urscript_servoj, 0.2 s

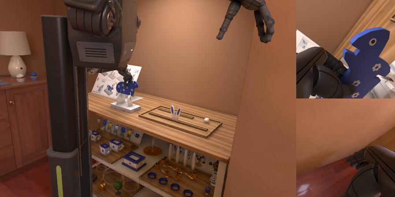R joints -11 129 28 129 -86 54 -117, 440 -230 531, 0 0 -100, 100 0 0, 81, tips 13 -10 103, 18 89 104, 3 90 105, -11 90 102, -24 88 86. L joints -47 7 74 101 35 -50 -3, -20 654 167, -17 14 -97, -45 -89 -5, 3, tips 12 -29 104, 19 -45 106, 5 -45 105, -9 -36 47, -19 -35 43. Torso joints 908. Base. Camera 287 -788 532, -10 95 -29, 99 12 5
servoj([-0.1924, 2.2528, 0.4834, 2.2583, -1.4930, 0.9398, -2.0448]) # right
rq_move(0) # right
set_thumb([0.013, -0.010, 0.103]) # right
set_index([0.018, 0.089, 0.104]) # right
set_middle([0.003, 0.090, 0.105]) # right
set_ring([-0.011, 0.090, 0.102]) # right
set_little([-0.024, 0.088, 0.086]) # right
servoj([-0.8151, 0.1160, 1.2869, 1.7661, 0.6143, -0.8705, -0.0438]) # left
rq_move(246) # left
set_thumb([0.012, -0.029, 0.104]) # left
set_index([0.019, -0.045, 0.106]) # left
set_middle([0.005, -0.045, 0.105]) # left
set_ring([-0.009, -0.036, 0.047]) # left
set_little([-0.019, -0.035, 0.043]) # left
set_torso([0.908])
set_base([0.000, 0.000, 0.0000])

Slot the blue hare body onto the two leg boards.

servoj([-0.1921, 2.2520, 0.4829, 2.2583, -1.4932, 0.9399, -2.0453]) # right
servoj([-0.8058, 0.1142, 1.2776, 1.7491, 0.6063, -0.8534, -0.0495]) # left
rq_move(255) # left
set_thumb([0.016, -0.047, 0.098]) # left
set_index([0.017, -0.034, 0.101]) # left
set_middle([0.004, -0.038, 0.101]) # left
set_little([-0.018, -0.035, 0.043]) # left
